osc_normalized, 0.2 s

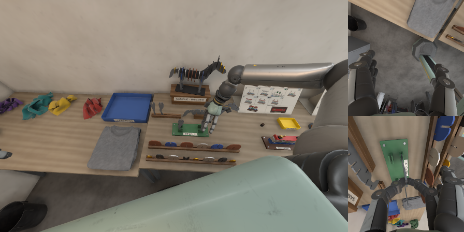R 463 -318 164, -3 28 -96, -95 30 12, 0, tips 0 -8 144, 23 80 145, 0 7 146, -23 80 145. L 340 445 460, 0 0 -100, 0 -100 0, 126, tips 0 76 145, 23 -74 147, 0 -74 147, -23 -74 147. Base. Head -16 53. Camera 125 -21 756, 57 -17 -80, -28 -96 0

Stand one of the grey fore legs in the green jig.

[0.001, 0.001, -0.007, 0.000, 0.000, 0.000, 1.00, 0.000, -0.031, 0.025, 0.000, 0.000, 0.000, 0.000, 0.053, 0.035, 0.000, 0.000, 0.000, 0.000, 0.000, 0.000, 0.000, 0.000, 0.000, -1.00, 0.000, 0.000, 0.000, 0.000, 0.000, 0.000, 0.000, 0.000, 0.000, 0.000, 0.000, 0.000, 0.000, 0.000, 0.000, 0.000, 0.000]
